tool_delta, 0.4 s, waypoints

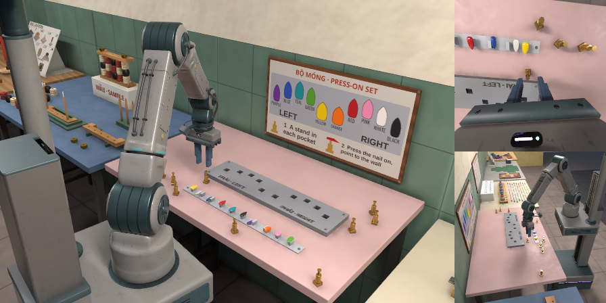R -76 678 1268, 0 100 0, -83 0 55, 30. Base. Camera 1581, 0 45 89, 100 -1 0

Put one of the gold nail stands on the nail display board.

R497494556500500499500 B500500500
